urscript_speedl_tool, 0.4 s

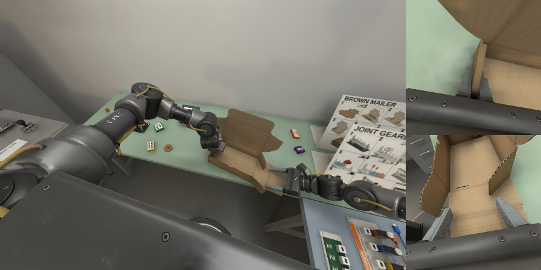R 324 634 248, -71 58 40, 49 0 87, 83. L 83 636 436, 25 86 45, 88 1 -48, 9. Base. Camera 662, 0 78 63, 100 0 0

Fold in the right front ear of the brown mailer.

speedl(in_tool([0.005, -0.105, 0.008, 0.00, 0.00, 0.00]), a=5) # right
rq_move(57) # right
speedl(in_tool([0.000, 0.000, 0.000, 0.00, 0.00, 0.00]), a=5) # left
rq_move(255) # left
set_base([0.000, 0.000, 0.000])
